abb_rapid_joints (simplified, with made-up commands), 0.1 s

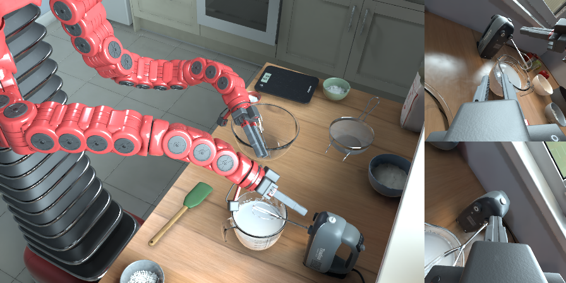R joints 30 31 -29 -3 -29 -8 -6, 886 -8 210, 83 17 -53, 51 -62 60, 0. L joints 6 8 19 23 83 -21 2, 710 159 163, 73 -57 -38, -24 -73 64, 21. Torso joints 745. Camera 993 -648 1093, -33 61 -72, 88 48 0
T_ROB_R: MoveAbsJ [30.3,31.4,-29.1,-3.5,-29.0,-8.3,-6.2], v10, fine, tool0;
T_ROB_R: g_MoveTo 0.0;
T_ROB_L: MoveAbsJ [6.2,8.2,19.3,23.3,83.2,-21.2,1.7], v10, fine, tool0;
T_ROB_L: g_MoveTo 20.9;
Set_torso [745.4];

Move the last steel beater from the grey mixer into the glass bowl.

T_ROB_R: MoveAbsJ [30.3,31.5,-29.1,-3.5,-28.8,-8.3,-6.2], v10, fine, tool0;
T_ROB_L: MoveAbsJ [-4.3,6.5,20.6,24.0,75.8,-16.0,21.3], v500, fine, tool0;
